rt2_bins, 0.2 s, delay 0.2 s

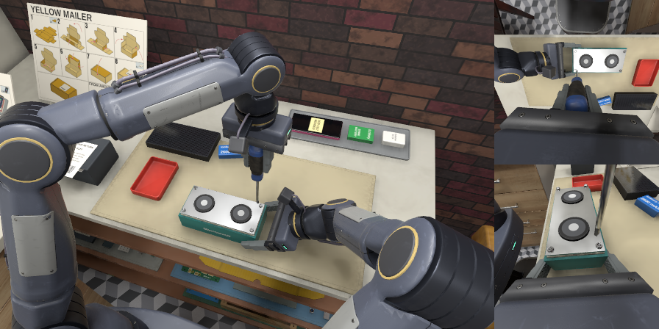R 411 -36 826, -4 81 -58, 100 4 0, 90. L 441 -37 1034, 0 0 -100, 4 100 0, 29. Base. Camera 69 -184 1542, 56 25 -79, 37 -93 -4

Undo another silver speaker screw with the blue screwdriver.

0 128 128 128 128 128 128 70 128 128 122 128 129 130 254 128 128 128
